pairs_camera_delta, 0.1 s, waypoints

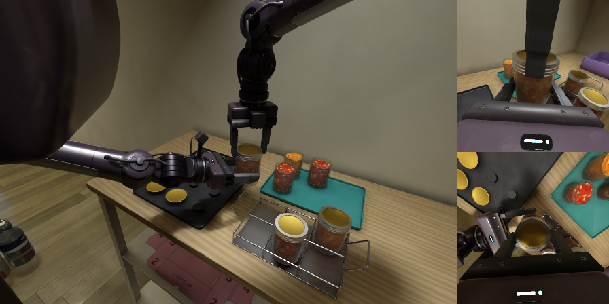R 54 -6 567, -3 88 48, 97 -9 22, 70. L 55 48 600, 92 2 39, 34 46 -82, 69. Base. Camera 476, 3 -88 -48

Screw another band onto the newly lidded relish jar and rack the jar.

R: position x=+0 y=-2 z=+0 rotation rx=-0.9 ry=+21.8 rz=+11.9 grip=-8 | L: position x=+0 y=+0 z=-1 rotation rx=+0.1 ry=+0.2 rz=+0.2 grip=-12 | base forward=+0 left=+0 turn_left=+0.0
